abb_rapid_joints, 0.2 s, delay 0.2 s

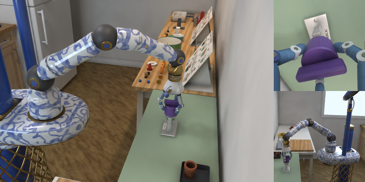R joints 4 50 32 74 -27 63 -98, 609 144 123, 0 0 -100, -64 77 0, 55, tips 0 -35 145, 32 18 146, -30 19 146. Torso joints 591. Camera 581 -925 808, -11 86 -49, 99 14 2
MoveAbsJ [3.6,50.4,31.9,74.1,-27.4,62.8,-98.5], vmax, fine, tool0;
g_MoveTo 55.4;
Set_thumb [0.0,-34.9,145.5];
Set_index [32.2,18.0,146.2];
Set_middle [-30.1,18.6,145.8];
Set_torso [591.2];

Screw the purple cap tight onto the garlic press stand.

MoveAbsJ [-2.9,47.7,20.5,74.5,-17.8,60.1,-52.1], vmax, fine, tool0;
g_MoveTo 40.7;
Set_thumb [0.0,-5.6,133.0];
Set_index [-6.0,-4.0,124.6];
Set_middle [4.1,-3.6,125.8];
